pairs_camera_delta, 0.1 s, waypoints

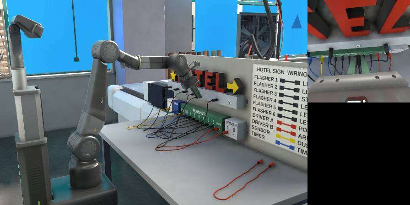R 235 -38 1555, 53 73 43, 45 18 -87, 12. Base. Camera 1383, -2 -98 -21

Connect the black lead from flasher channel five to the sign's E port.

position x=+2 y=+1 z=+1 grip=-12 | base forward=+0 left=+0 turn_left=+0.0
